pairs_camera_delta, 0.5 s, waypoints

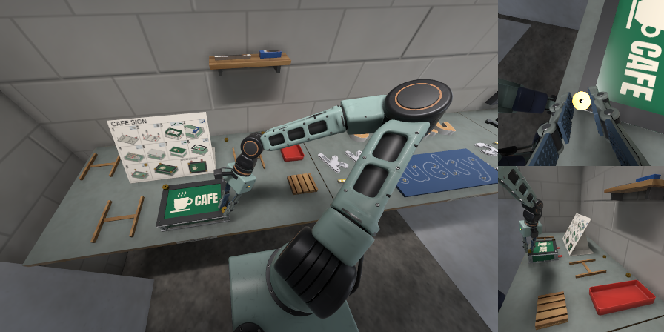R -90 158 633, -38 79 49, -63 -61 49, 24. Base. Head -8 50. Camera 690, 0 -64 -77

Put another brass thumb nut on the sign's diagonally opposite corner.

position x=-1 y=+7 z=+8 rotation rx=-0.5 ry=+0.0 rz=+0.0 grip=-23 | base forward=+0 left=+0 turn_left=+0.0
